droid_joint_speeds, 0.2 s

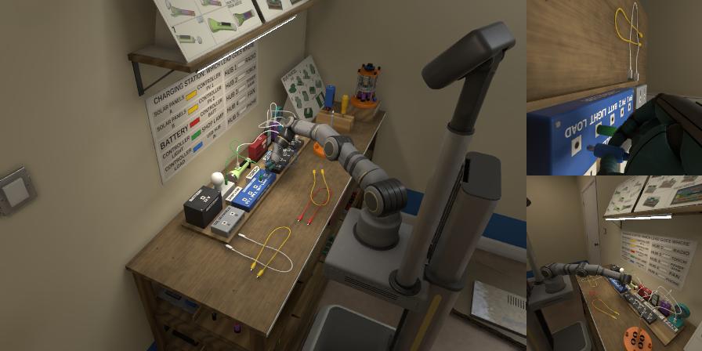R joints 41 77 13 31 35 91 -166, 575 -206 85, 58 22 -78, -37 93 -1, 2, tips 14 28 91, 15 47 93, 5 38 53. Torso joints 572. Base. Camera 0 940 1002, 36 -71 -60, -89 -45 0

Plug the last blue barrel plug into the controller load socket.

[-0.03, 0.08, -0.01, -0.11, -0.03, 0.01, 0.03, 1.00, 0.000, 0.000, 0.000, 0.000, 0.000, 0.000, 0.000, 0.000, 0.000, 0.000, 0.000, 0.000, 0.00]
